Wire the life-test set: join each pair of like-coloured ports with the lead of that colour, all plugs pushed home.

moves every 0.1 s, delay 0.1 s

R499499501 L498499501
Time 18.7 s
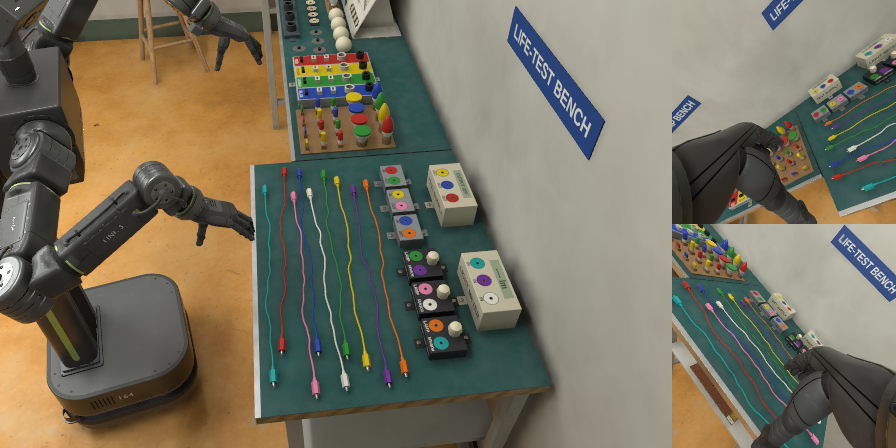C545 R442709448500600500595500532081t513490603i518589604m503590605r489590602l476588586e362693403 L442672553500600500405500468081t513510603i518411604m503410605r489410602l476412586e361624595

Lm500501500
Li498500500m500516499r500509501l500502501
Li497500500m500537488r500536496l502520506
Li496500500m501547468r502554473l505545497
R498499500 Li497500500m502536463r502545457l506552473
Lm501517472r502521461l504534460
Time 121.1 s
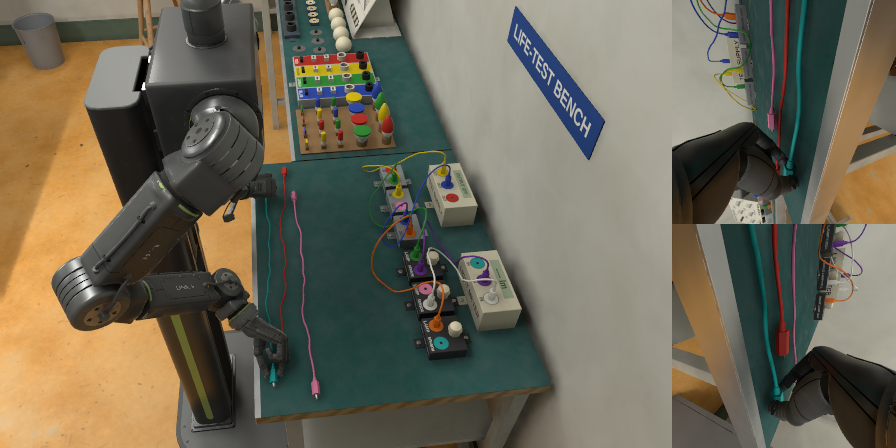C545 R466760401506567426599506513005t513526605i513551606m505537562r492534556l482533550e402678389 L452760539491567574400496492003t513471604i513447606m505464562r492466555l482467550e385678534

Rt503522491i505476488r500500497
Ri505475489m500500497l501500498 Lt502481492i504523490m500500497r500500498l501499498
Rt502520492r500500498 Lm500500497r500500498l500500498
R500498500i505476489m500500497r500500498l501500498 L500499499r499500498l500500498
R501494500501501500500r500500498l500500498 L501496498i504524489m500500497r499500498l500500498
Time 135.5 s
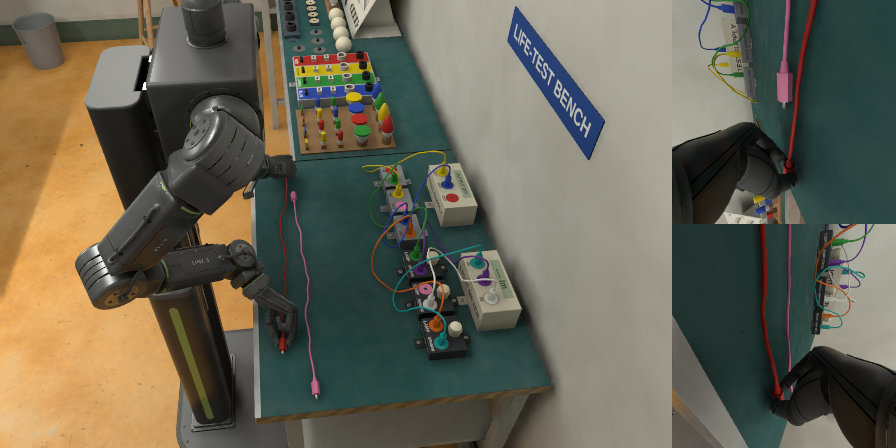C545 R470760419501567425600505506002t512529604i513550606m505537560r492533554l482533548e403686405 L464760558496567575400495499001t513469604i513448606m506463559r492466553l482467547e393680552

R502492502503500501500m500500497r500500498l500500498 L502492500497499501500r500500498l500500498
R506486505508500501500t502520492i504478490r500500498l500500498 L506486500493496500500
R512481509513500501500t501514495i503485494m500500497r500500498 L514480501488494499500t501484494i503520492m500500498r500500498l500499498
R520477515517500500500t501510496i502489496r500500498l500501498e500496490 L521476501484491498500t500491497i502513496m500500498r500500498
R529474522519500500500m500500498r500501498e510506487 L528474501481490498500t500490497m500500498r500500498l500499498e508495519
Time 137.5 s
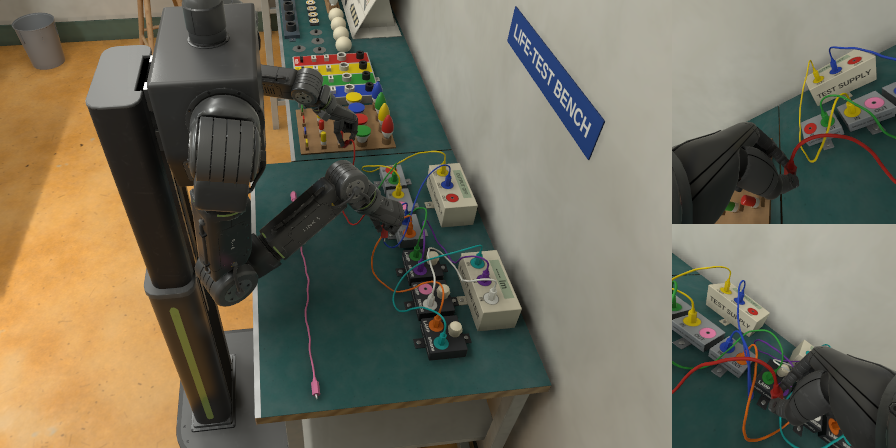C545 R529727473496599514600502510003t514528604i513549605m505538553r492536547l482535543e449709423 L509731556505599486410498456003t513471605i513450606m506462553r491465547l482465543e412683569

R548489541521500502500e566495493 L534490500483491488500t501486495i502512495r500499500
R549491542521500502500e565490492 L535492500484491487500t501487496i502511496
R549494541521501502500e563486493 L534499500484491487500t501486495i502512495
R549499542521501501500e559482495 L532507499484490487500i502513496
R548507541521501501500e555479498 L528517499484490487500t502484495i502515495
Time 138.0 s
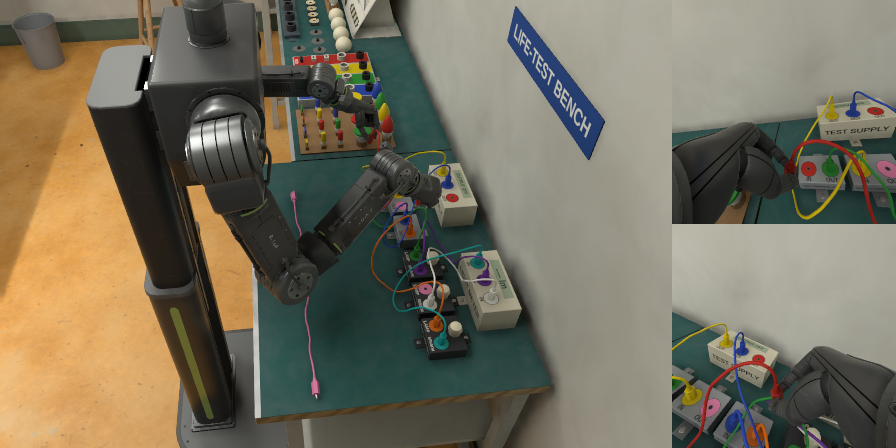C545 R550722493494590543599501511003t514529604i513549605m505538553r492536547l482535543e477706421 L525727556524590463417499444003t513471605i514449605m506462553r491464547l482465543e419690566

R547516540520500501500e551476504 L523525499486491487500t502482493i503517493
R542524534516500501500e541477513 L518531499490493490500t502480492i503520492
R534529526510501501500e528482520 L514535498494496494500t502478490i503522490
R523529518 L510534498t503476489i502524489
R514526511 L507529498
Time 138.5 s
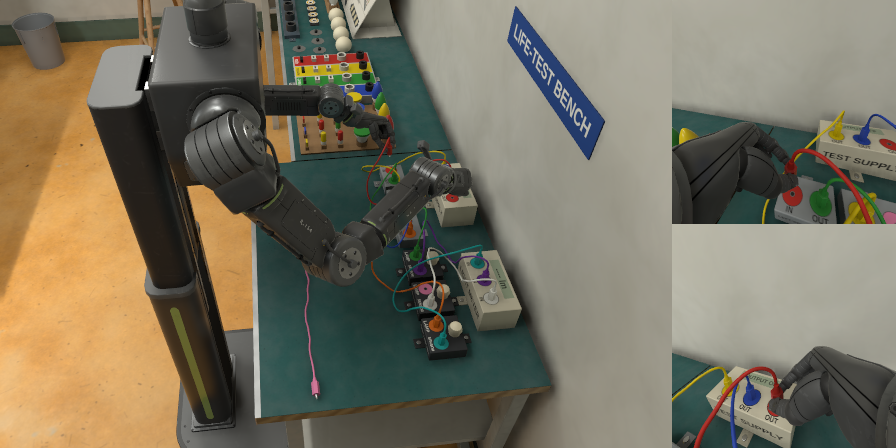C545 R570728511492576564599501512003t514529604i513549605m505538553r492536547l482535543e498697424 L536738555542576450424500435002t512470604i516450606m506462553r491464547l482465543e424697558

R507519505 L503520499
R503511501 L501510499501500500500t504477490
Rt501521492i504479491 Lt503483493i503518493
Rt500514495i502486495r499501499l500501499 Lt502489496i502511496
R499500498t500510496i502489496
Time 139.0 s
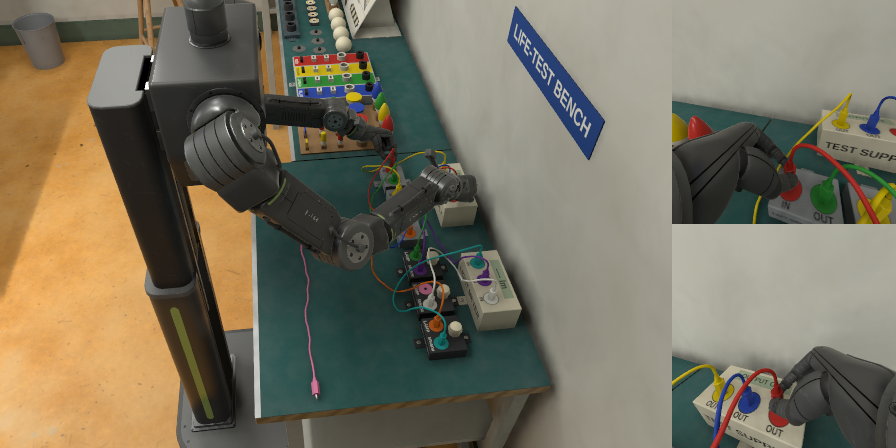C545 R574736514493575565599500511003t513528604i513549606m505538553r492536547l482535543e500695430 L538746555543575450424500435002t513470604i513449606m506462553r491464547l482465543e428699557

Rt500510497
hold
hold
R498499498t501512496 L498498499
R497499498 L497498499
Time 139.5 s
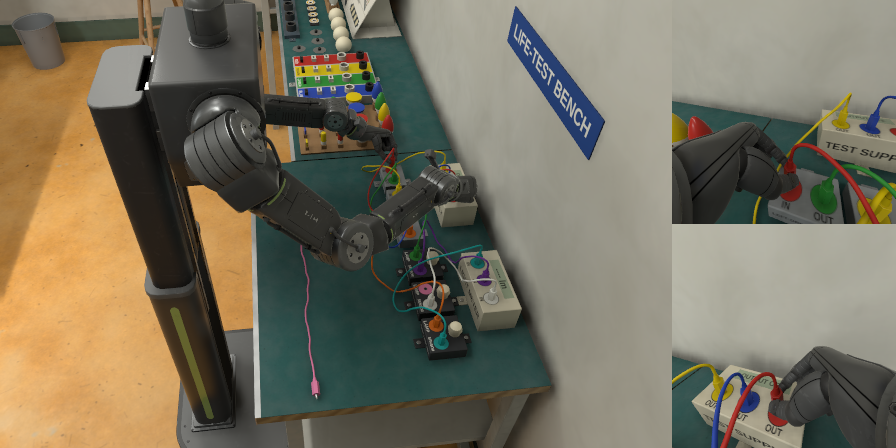C545 R574736514493576565599500511004t513527604i513549605m505538553r491536546l481536542e500695429 L538746555543575450424500435003t513471604i513449605m506462553r491464547l482465543e427699557

hold
hold
hold
R500502499 L500502498
R501504499 L501503498
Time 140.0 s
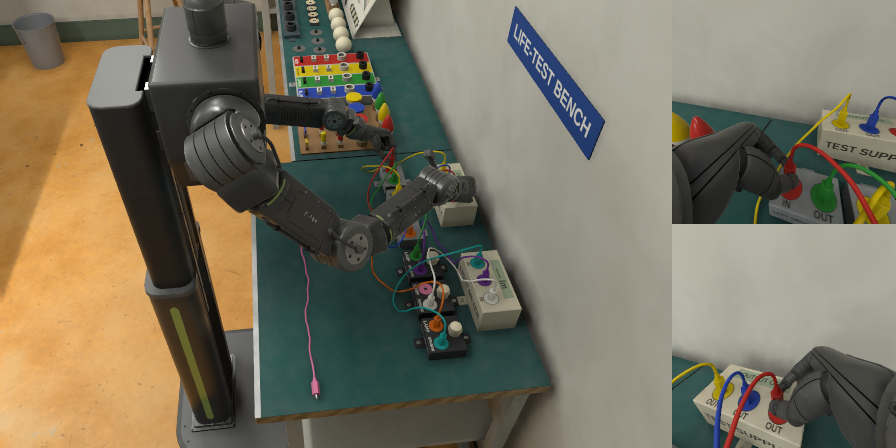C545 R573736514493576565599500510004t513527604i513549605m505538553r491536546l481536542e500695429 L538746555543575450424500435003t513471604i513449605m506462553r491464547l482465543e427699557

R501505499 L501505498
R500505499 L500506498
R499506499 L499506498
R499505498 L498505499
Rt502513496 L498504499t500488496i502513496
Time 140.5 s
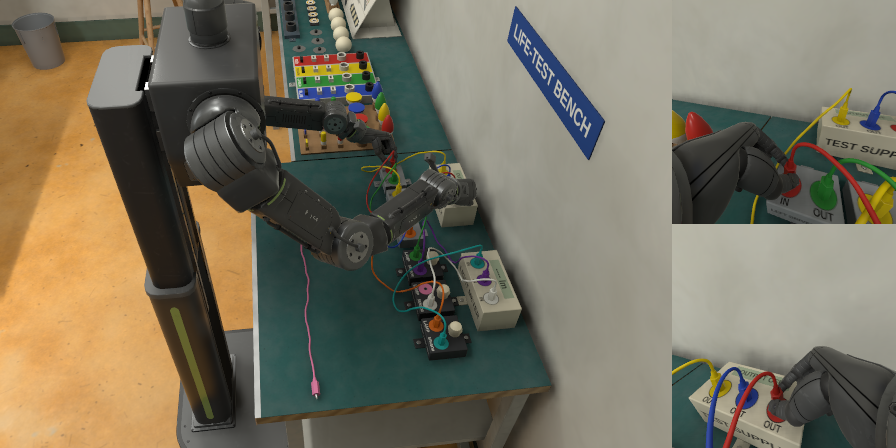C545 R574738513493575565599500510004t513527604i514549605m505538553r491536546l481536542e500695430 L538748555543575450424500435003t514471604i513449605m506462553r491464547l482465543e428699556

R500503499t501516495i502486495r500500501 L499503499t500485495i502515495
Rt501518494i502484494 Lt500483494i503518494
Rt501520492i503482492 Lt500481493i503520492
Rt501521491i504479491 Lt501479491i504522490
Rt501523490i504477489 Lt501476489i501524488
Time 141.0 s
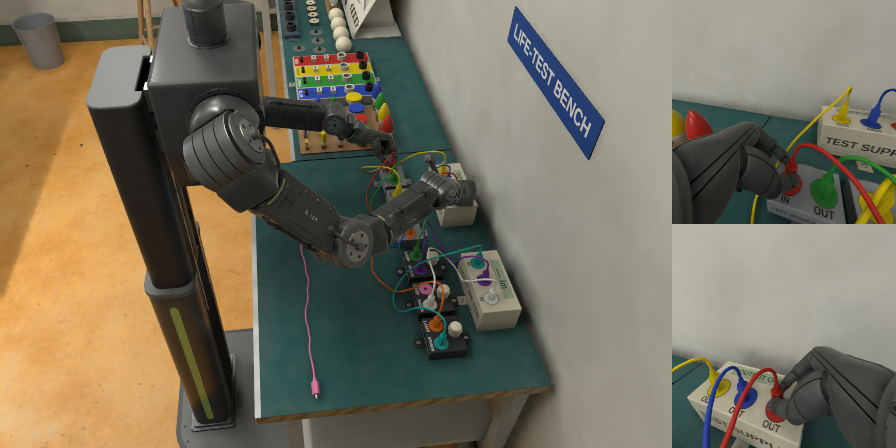C545 R574739513493575565599500510002t515529604i514549606m505538553r491536547l481536542e501694430 L538749554543575450424500435002t514471604i518451606m506462553r491464547l482465543e428699556

Ri503477489
Rt502528486i505471484l500499501 Lt504470485i505528485
R498502499t503532483i506468481 L499502499t505467482i506531481
R497503499 L499503499t505466482
R497506499 L499505498
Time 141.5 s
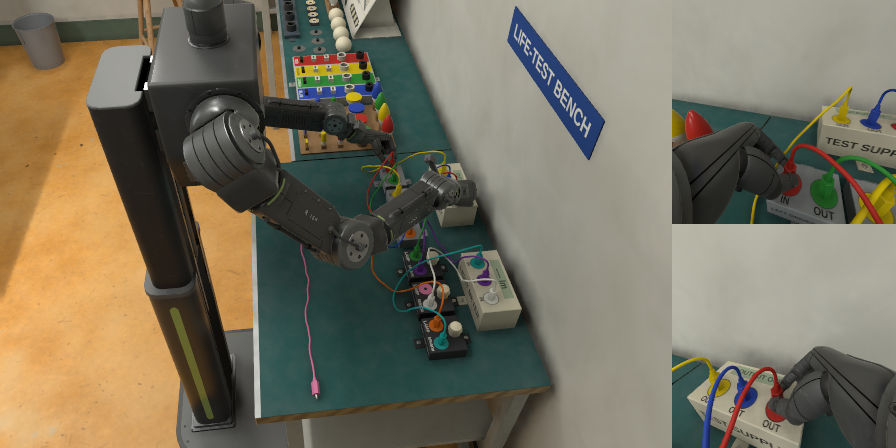C545 R574739513493575565599500510002t515530604i513549606m505538553r491536547l481535543e500695430 L538749555543575450424500435002t514470604i513451605m506462553r491464547l482465543e428699556

R497509499e503498499 L498508498t504466481
R497511500e505496499 L498509498
R498511499e505496499 L498510498
R498511499
hold
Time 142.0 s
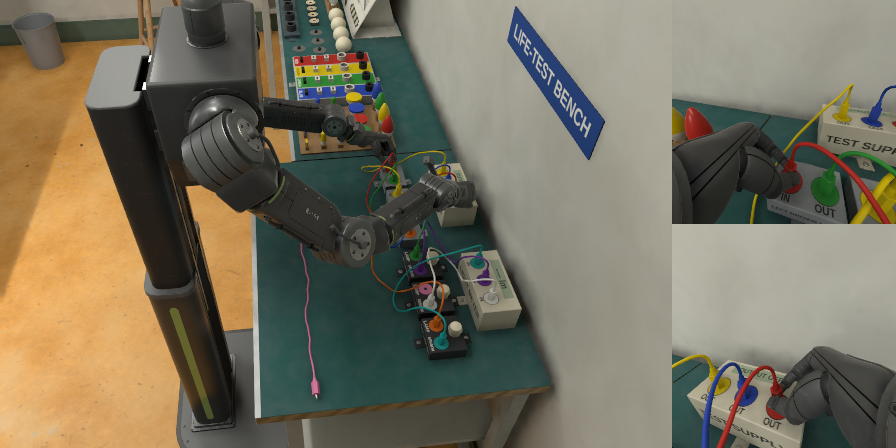C545 R574740513494575566599499510001t516530604i513549606m505538553r491536547l481535543e502693429 L538750555544575451424501434001t516470604i513451605m506462553r491464547l482465543e429699556

Ri507467480 Lt502467482
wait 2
L499506498
R497506500 L499507497
hold
Lt501467482
R498503500 L499503498
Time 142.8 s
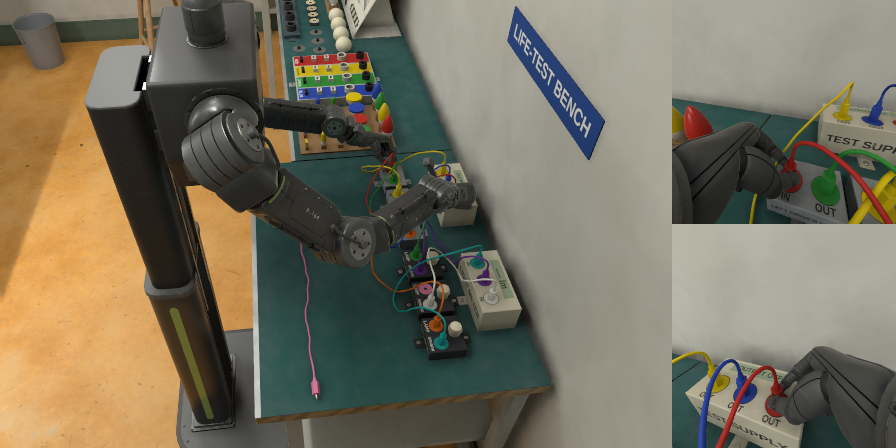C545 R574741513494575566599499510001t516530604i514549606m505538553r491536547l481535543e502693429 L538751555544575451424501434001t516470604i513451605m506462553r491464547l482465543e429699556

R498501500t501524489i505474487 L499501498t500474488i505525488
R498500500t500509497i501490497 L499500498t500491497i502509497
R497499500t500499500i500501500 L498499497t501500500i500499500
Ri500501500 Lt501501500i500499500
R497499499t500499500i500502500 L498499498t500502500i499499500
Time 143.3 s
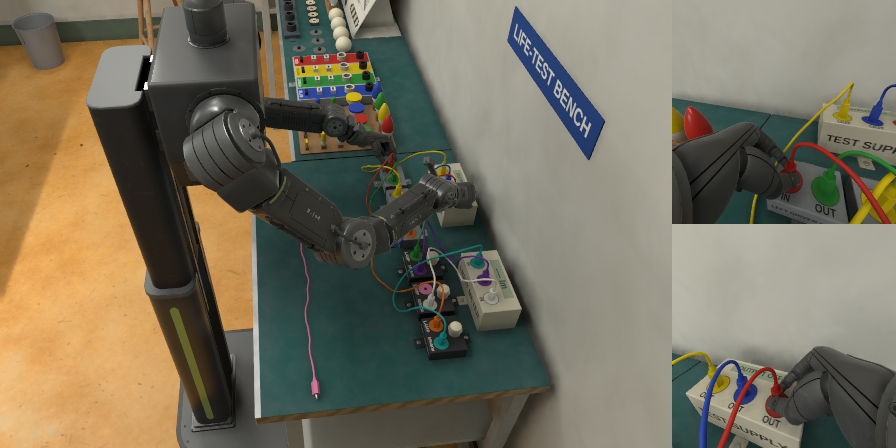C545 R574740513493576565599500510004t516528604i513551606m505538553r491536547l481535543e501694429 L538750555543576451424500434004t515471605i513448605m506462553r491464547l482465543e428700556

R498495495t500498500 L497495501t500502500i500499500
R499490491t500495500i500504499m500500501r500499501l500500501 L494489503t500506500i500496500m500500501r500501501l500501501
R498482485t499495500i500504499m500501503r500500501l501499503 L490481506t499505500i500495500m500500502l500500502
R497475480499500499500t498497500m500500504r500499503 L488474508t498504500m500502506r500502505l500501503
R492464473496500496500i500501500m500499506r500498506l501499504 L487470507505503500500i500499500m499502506r500501504l501502504
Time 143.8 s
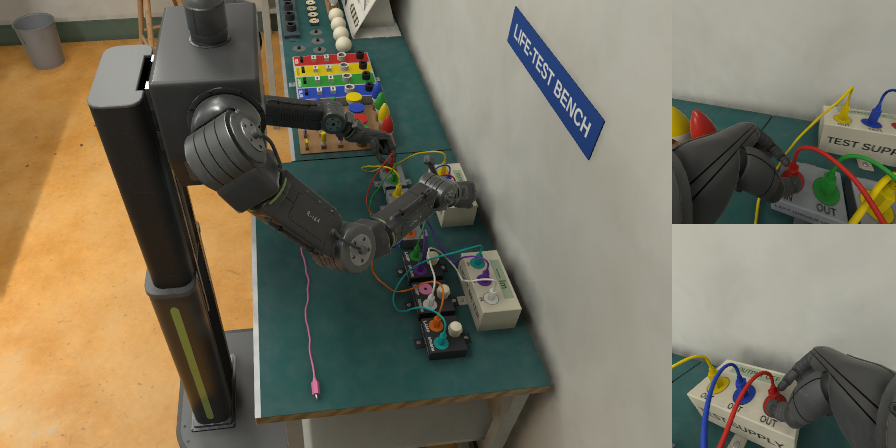C545 R573737510493576565599500510011t515524604i513556605m505538554r491536548l481534545e501695424 L536746556543576450425500434012t515477605i513443606m506462554r491465548l481465544e425697558

R486456467491500492500t498499500m500499504 L487466505510506500500t498500500i500501500m499501506l501502504
R476460458487500489500m500500503r500500503l500500502e487508457 L487465502515509500500i500502500m500500504r500500502l500500503
R467470452483501487500m500500502r500500502l500500501e481508454 L486465498518510501500m500499503l500500502
R460484448481502487500l500500501 L482469494520510501500m500500502r500500502
R456493447480503487500m500500502 L478473489520509502500m500500501
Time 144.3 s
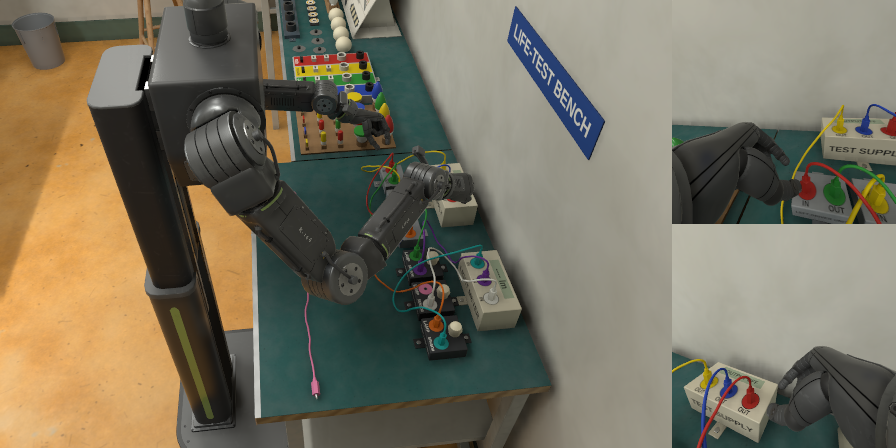C545 R566723496502584554599490510012t513523604i513556605m506537560r491534554l482534548e496698410 L531734558539583459419509442011t513477605i513444606m505464561r491466553l482467549e419693563

R455500447479503488500r500500501l500500501 L474482485521507503500r500500502l501500501
R455504447478504489500m500500501 L471491481521506503500
R455507448478504491500m500499501 L470500479521506504500
R456509448478505492500 L469505479521505505500r500500501
R456511448477505493500e459502474 L469508480521504506500
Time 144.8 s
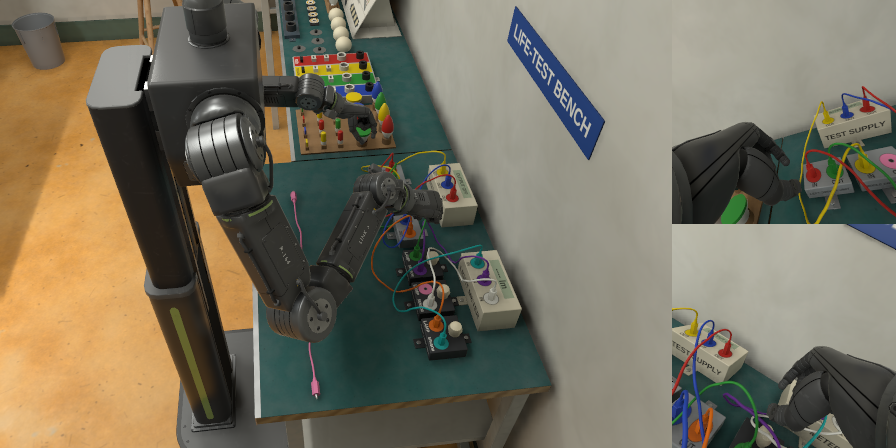C545 R546722471521595522596476510012t513523604i513556605m506537562r491534555l481533549e478701390 L518727552531594486412523458011t513477605i513444606m505464562r491466555l482467550e408690556

R457512449476506495500e447505483 L469510481521504506500
R457513449476506496500e437506491 L469511482521504507500e478497471
R457514449476507498500e431503496 L469512482521503507500e479496469
R458516448475507499500e429499498 L469513483521503508500e480496466
R459517448475506501500t500498500i500501500e430494501 L470513483520502508500t500502500i500498500e481495463
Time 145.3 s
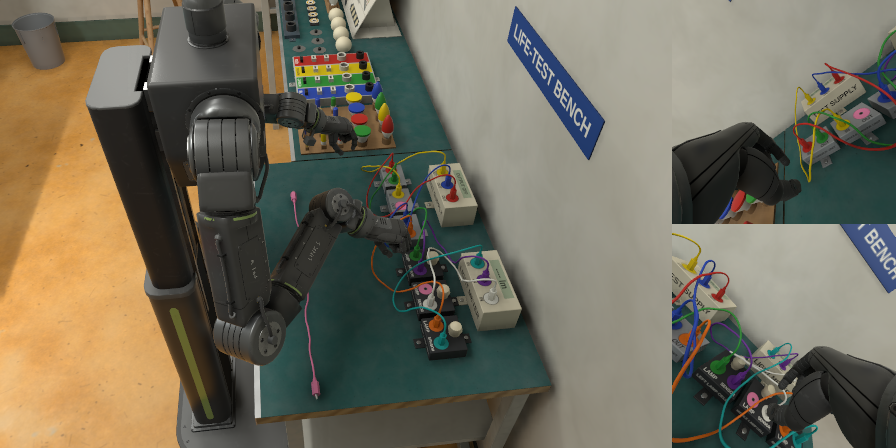C545 R530727450528596491596473511011t513523604i513556605m506536562r491534555l481533549e459702385 L506731546523596512408526470011t513477605i513444606m505464562r491466555l482467550e400690546

R459518448475506502500e431490504 L470514483520502509500e483494463
R460519449475505504500e433485506 L470515484520502510500e486493472
R460520449475505505500e436482510 L470516484520502511500e489493482
R461522449475504507500e439479513 L471516485520502511500e493494492
R461523449475503508500e443477517 L471517485519502512500e496497496
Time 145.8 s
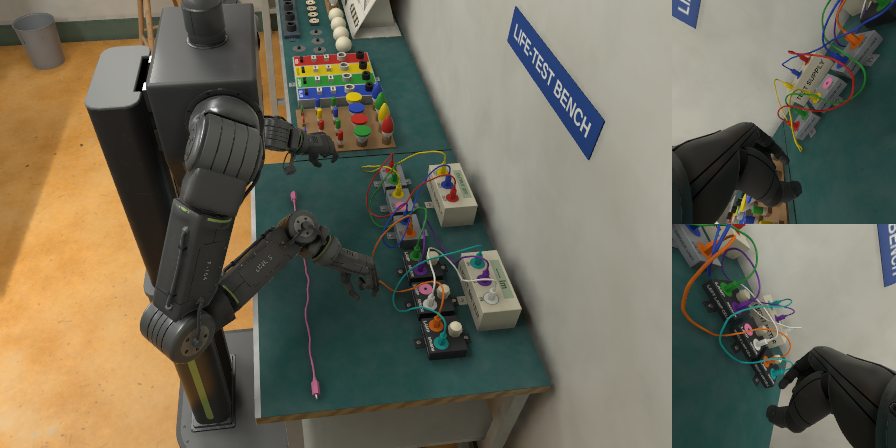C545 R512734427522587456598481511014t513521604i513557605m506536562r491534555l481533549e430697386 L492737540512591540404521480014t513479605i513442606m505464562r491466555l482467550e392687533

R462525449476502509500e449476518 L472517486519502512500e499499501
R462527449478502509500e462477508 L472518486518502513500e502502501
R463529450482501508500 L473519486518501513500e503503495
R468528457488501506500 L474522487516501513500e502504488
R475525466494500503500e495484480 L477523488514501512500
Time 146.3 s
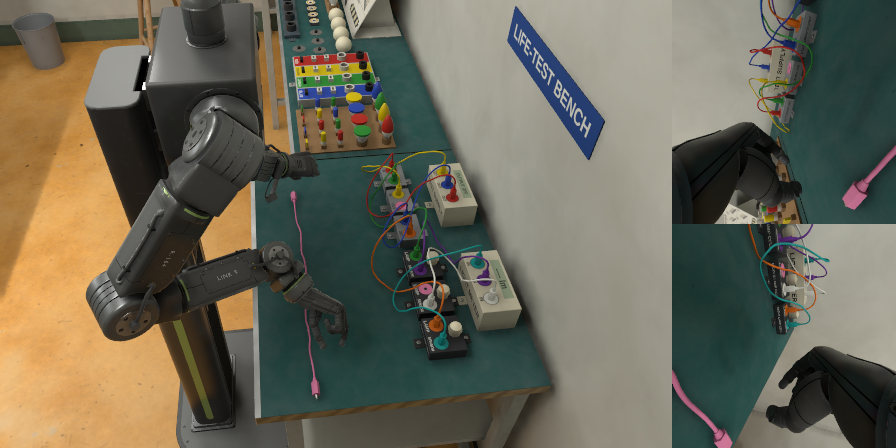C545 R493745403510569428599498512014t513521604i513557605m506536562r491534555l481533549e409685389 L478745534497575567401508487014t513479605i513442606m505464562r491466555l482467550e392687530

R483522477e501491484 L482523491
R490518486 L489520494504500504500
R495512494 L494513498
L498507500
hold
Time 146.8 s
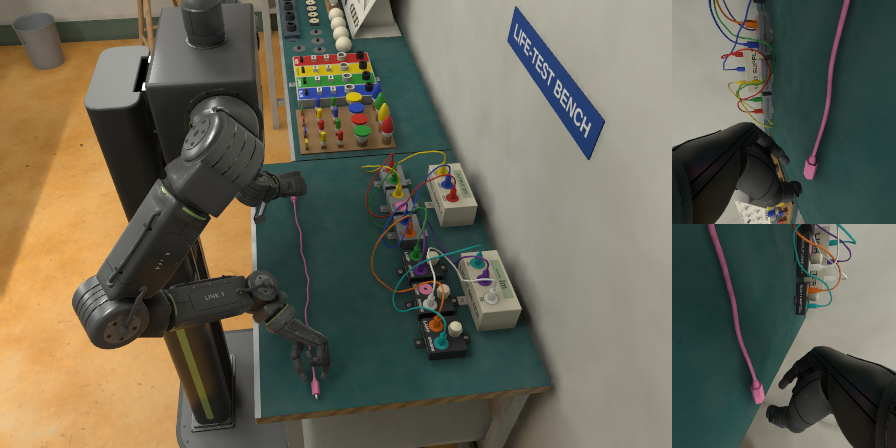C545 R487753394509567426599500512014t513521604i513557605m506536562r491534555l481533549e410683384 L471753531492567574401501488014t513479605i513442606m505464562r491466555l482467550e392688527

hold
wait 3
R501500501 L501500501
R502500502 L502501502
hold
hold
